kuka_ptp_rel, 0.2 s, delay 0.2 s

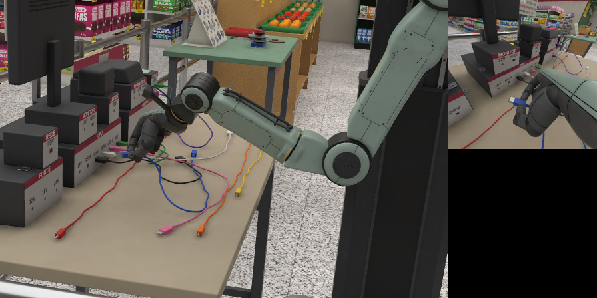R joints 89 15 100 -25 -76 74, 26 -635 87, 19 -45 -87, -91 -41 2, 2, tips 24 40 128, 25 69 131, 8 54 75, -14 52 67. Torso joints 654. Base. Camera 1489 -181 574, -95 -15 -28, -18 98 7

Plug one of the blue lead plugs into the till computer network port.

PTP_REL {A1 0.22, A2 1.88, A3 -4.75, A4 -4.18, A5 -0.11, A6 6.61}
GRIP(0.0)
